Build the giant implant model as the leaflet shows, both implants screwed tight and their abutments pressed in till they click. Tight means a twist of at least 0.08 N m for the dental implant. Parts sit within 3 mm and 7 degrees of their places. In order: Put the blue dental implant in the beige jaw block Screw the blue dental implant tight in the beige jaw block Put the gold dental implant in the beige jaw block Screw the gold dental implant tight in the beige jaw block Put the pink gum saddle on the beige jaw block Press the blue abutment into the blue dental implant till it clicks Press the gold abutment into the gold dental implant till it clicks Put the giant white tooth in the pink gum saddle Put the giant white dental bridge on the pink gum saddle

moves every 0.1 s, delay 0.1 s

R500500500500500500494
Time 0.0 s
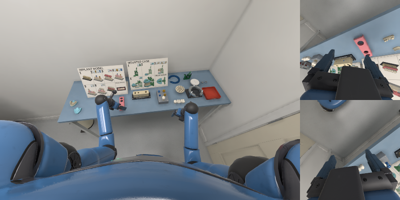C556 R555690337494598518409487540094e553657250 L435689364526590534415505552094e441655269

R497500502500503501500 L497499498501503502500
R493499505501508501479 L493498495501507506500
R486499510502515502500 L487498491502512511500
R480499514502522504463 L481497487503518516500
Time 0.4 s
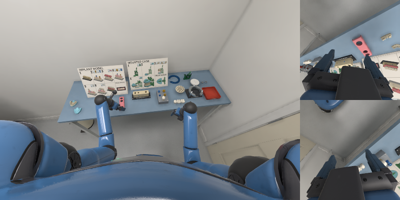C556 R553690338494598519414485548089e553657251 L433689362523591534419499558094e441655268

R475499517502527506500 L477496483502522520500
R473499519503530507478 L475495482501524522500
R473498520503531508500 L475495482500526522500
R472499520503531509493 L474495481499527521500
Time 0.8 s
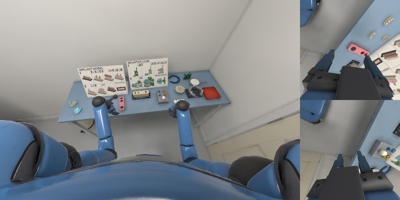C556 R540689347495596526447475581045e552656256 L422687354503595531453474584094e442656263

R472499520502531510500 L474494481498528519500
R472499519501530511497 L474494481498528518500
R473498519501528511500 L475495482498527516500
R475498517500526510500 L477495483497525514500
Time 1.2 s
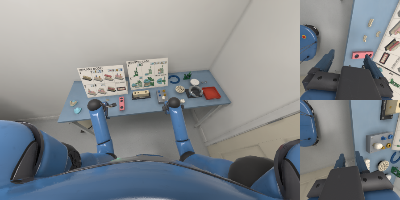C556 R529689355493595530487469594035e550655261 L412685347491595531494469595094e443657259

R479499514500523509500 L481495485497522512500
R483499511500518508500 L485496489498518509500
R488499508500513506500 L489497492498513506500
R492499506500509504500 L493498494498509504500
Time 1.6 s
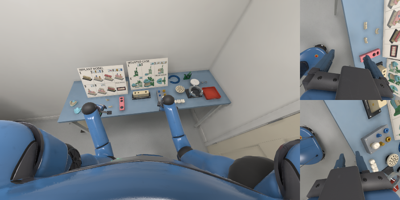C556 R520689361491594533523470593035e547654268 L403683340486594531530474592094e444657255

R495500503500505502500 L496499497499505502500
R498500501500501501500 L499500499
hold
hold
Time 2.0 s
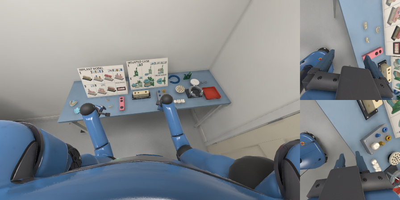C556 R519689362490594533528471591035e546654268 L402683340485594531534476591094e444657255

hold
B502500500
B506500500
B511500500
B516500500
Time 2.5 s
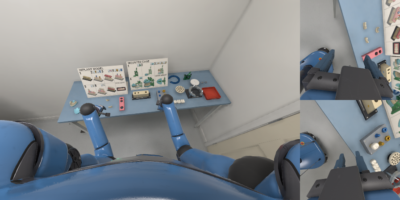C556 R519688362490594533528470591035e546654270 L402682340485594531534476591094e444657257

B522500500
B527500500
B530500500
B532500500
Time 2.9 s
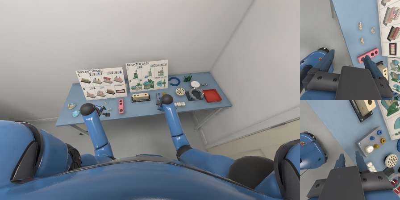C556 R519689362490594533528470591035e546654269 L402682340485594531534476591094e444657256

B535500500
B536500500
B536500500
B536500500
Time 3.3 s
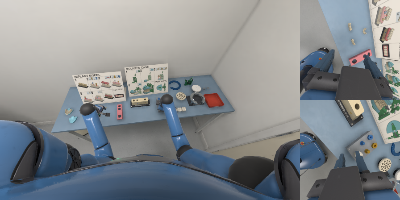C556 R519689362490594533528471592035e546654271 L402683340485594531534476591094e444657257

B535500500
B533500500
B530500501
B526500501
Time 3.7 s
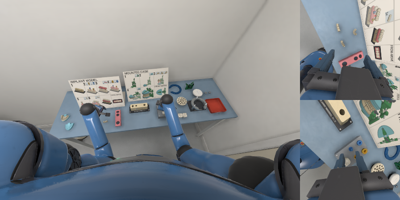C556 R519689362490594533528471592035e546654270 L402683339485594530534476591094e444657256

B521500500
B516500500
B511500500
B506500500
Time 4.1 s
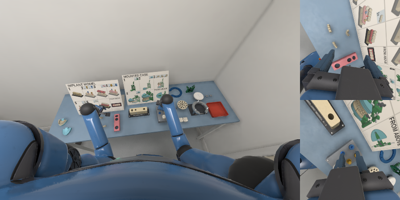C556 R519689362490594533528471592035e546654268 L402683339485594530534476591094e444657255

hold
hold
hold
hold
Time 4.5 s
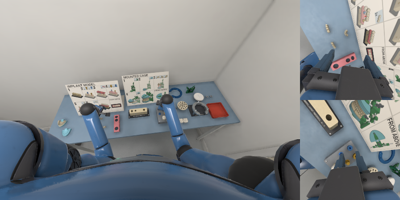C556 R519689362490594533528471592035e546654269 L402683340485594531534476591094e444657255

hold
R500501501499500500500
R500506503495500499500
R500512506491500497500
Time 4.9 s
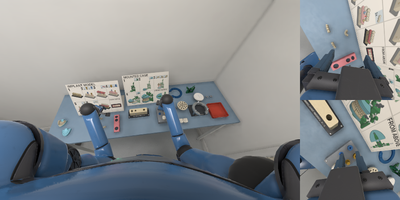C556 R519689362491594531528472592035e546653270 L402683340485594531534476591094e444657255

R499519510486500496500
R499523512482500495500
R500522511483500495500
R500519508487500496500
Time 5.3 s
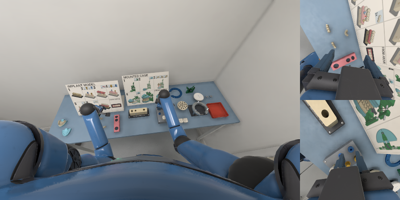C556 R519697366496599513526489596035e542648283 L402682340485594531534476591094e444657255

R500514504493500498500
R500508501498500499500
R500504499
hold
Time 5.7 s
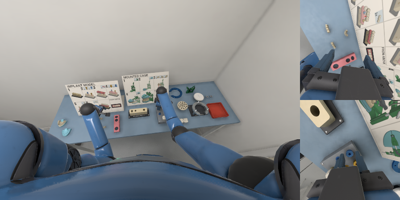C556 R519704368500600500526500596035e540643291 L402683339485594530534476591094e444657255

hold
R500500500
R500501500
R500506500
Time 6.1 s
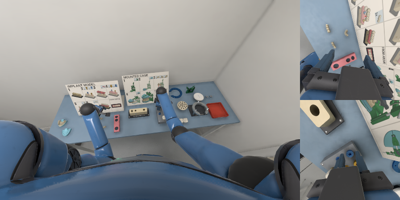C556 R518704368500600500526500596035e540644291 L402683340485594531534476591094e444657255

R500510499
R500510499
R500509500
R500505500
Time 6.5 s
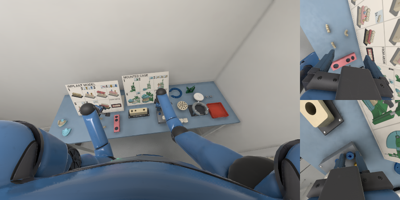C556 R518708368500600500526500596035e540643291 L402683340485594531534476591094e444657255

hold
hold
R500500500500500500465
hold
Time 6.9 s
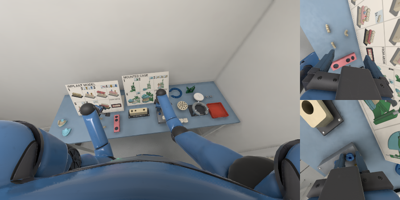C556 R518709368500600500526500596035e540643291 L402683340485594531534476591094e444657255

hold
hold
hold
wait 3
R500493500
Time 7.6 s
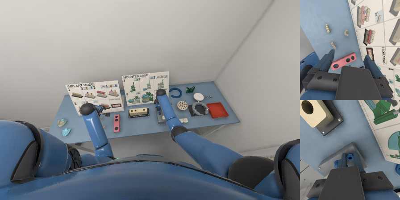C556 R518709368500600500526500596022e540643291 L402683340485594531534476591094e444657255

R500486500
R500479500
R500474500
R500475500
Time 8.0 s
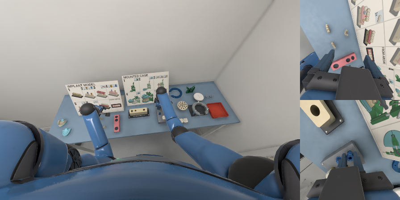C556 R518701368500600500526500596022e540644291 L402683340485594531534476591094e444657255

R500480500
R500486500
R500491500
R500495500
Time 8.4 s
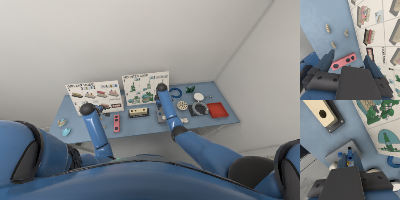C556 R518694368500600500526500596022e540643291 L402683340485594531534476591094e444657255

hold
hold
R492499499500499500500
R481497497500498500500
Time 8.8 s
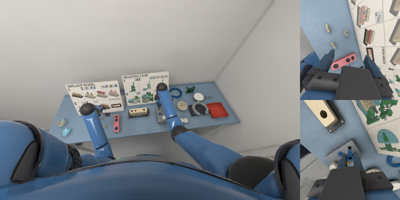C556 R517693368500600500526500597022e539643292 L402683340485594531534476591094e444657255

R468496496500497500500
R458495495500496500500
R452495494500495500500
R450495494500495501500
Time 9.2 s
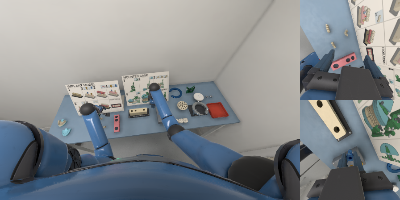C556 R503692366501600500521500598022e534642293 L402683340485594531534476591094e444657255

R450497493500495501500
R450499493500495500500
R452500494500495500500
R456500495500495501500
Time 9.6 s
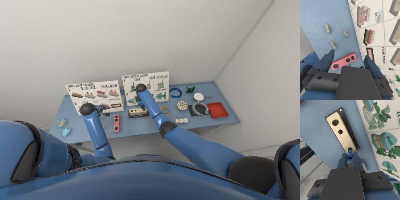C556 R478691363501600500512500599022e521635296 L402683340485594531534476591094e444657255

R464500495500496501500
R472501496
R484505498500499500500
R493507499
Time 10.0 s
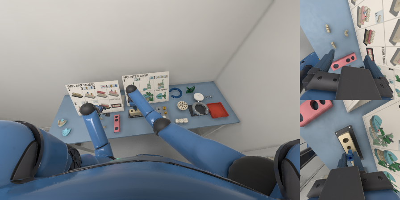C556 R466692361500600500508500600022e514629298 L402683340485594531534476591094e444657255

R499505500
hold
hold
hold
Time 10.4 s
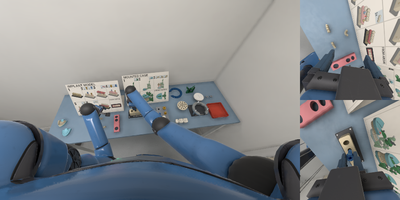C556 R465694361500600500508500600022e513629298 L402683340485594531534476591094e444657255

hold
R499501500
R499503500
R500504499
R500504499
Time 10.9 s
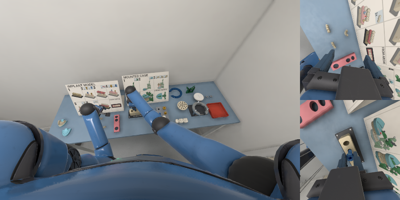C556 R465695362500600500508500600022e513628298 L402683340485594531534476591094e444657255

R500505500
R500505500
R500505500
R500505500
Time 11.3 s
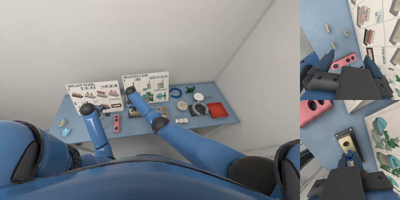C556 R465697361500600500508500600022e513628298 L402683340485594531534476591094e444657255

R500505500
R500505500
R500505500
R500505500
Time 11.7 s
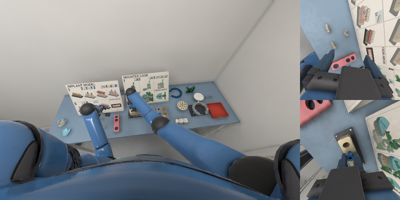C556 R465700361500600500508500600022e512628299 L402683340485594531534476591094e444657255

R500506500
R500505500
hold
R500500500
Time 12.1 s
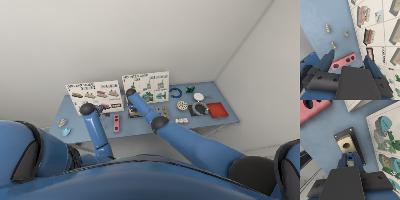C556 R465701362500600500508500600022e512627300 L402682340485594531534476591094e444657255

hold
hold
hold
hold
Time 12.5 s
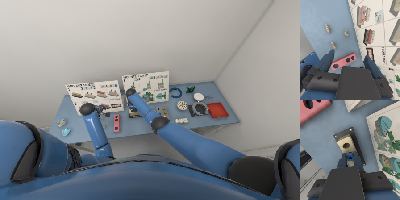C556 R465701361500600500508500600022e512627299 L402683340485594531534476591094e444657255

hold
R500500501500510500500
R500500501501523501500
R500500501501538501500
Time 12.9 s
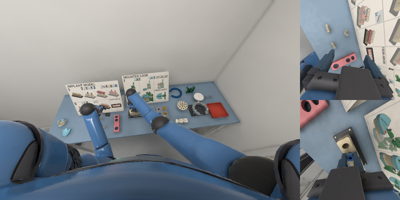C556 R465701361500600500524500597022e513628299 L402683340485594531534476591094e444657255

R500500501500549500500
R500500500500553500500
R500500500500554500500
R500500500500555500500
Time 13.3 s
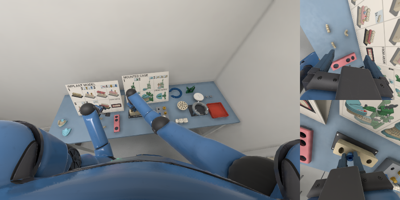C556 R465701361500600500586500552022e513628299 L402683340485594531534476591094e444657255

R500500500500555500500
R500500500500555500500
R499500500500555500500
R499500500500554500500
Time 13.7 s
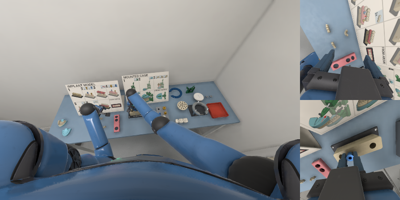C556 R465701361500600500598500481022e512628299 L402683340485594531534476591094e444657255

R499500500500554500500
R499500500500555500500
R499500500500555500500
R499500500500555500500
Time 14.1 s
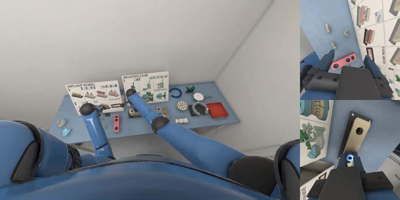C556 R465701361500600500543500410022e512628299 L402682340485594531534476591094e444657255

R499500500500555500500
R499500501500555500500
R499500501500552500500
R499500501501542500500
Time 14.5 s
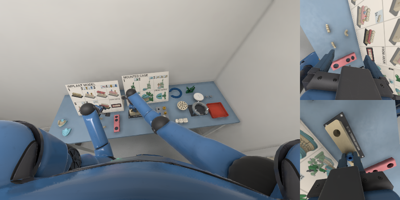C556 R465702361500600500472500404022e512627299 L402682340485594531534476591094e444657255

R499500501500530500514
R499500501500516500509
hold
hold
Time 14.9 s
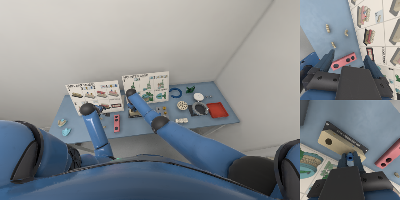C556 R465702361500600500438500421032e512627299 L402683340485594531534476591094e444657255

hold
hold
R500499500500498500500
R500499499500486500500
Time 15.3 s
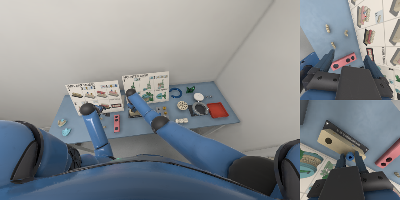C556 R465702361500600500439500421031e512627299 L402683340485594531534476591094e444657255

R500500500500472500500
R500500500500459500500
R500499500500450501500
R500500500500447500500
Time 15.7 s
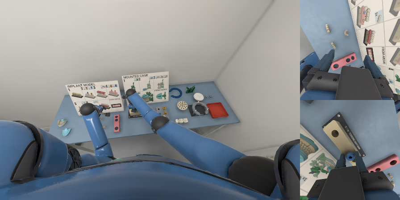C556 R465701361500600500493500400031e512627299 L402683340485594531534476591094e444657255

R501500500500446500500
R500499499500445500500
R500500499500445500500
R500500500500445500500
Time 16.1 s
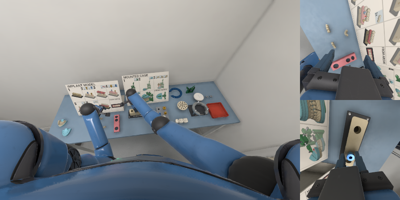C556 R465702361500600500569500428031e512628299 L402683340485594531534476591094e444657255

R500500500500445500500
R500499500500446500500
R500500499500446500500
R500500500500445500500
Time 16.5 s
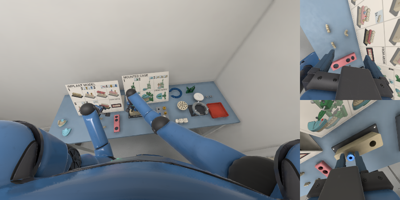C556 R465701361500600500600500492031e513628299 L402683340485594531534476591094e444657255

R500500500500445500500
R500499500500445500500
R501499500500446500500
R501499500500446500500
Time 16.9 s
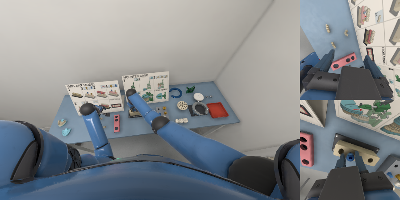C556 R465701361499600500572500569031e513628299 L402683340485594531534476591094e444657255

R500500499500445500500
R500500499500445500500
R500500500501445500500
R500499500501446500500
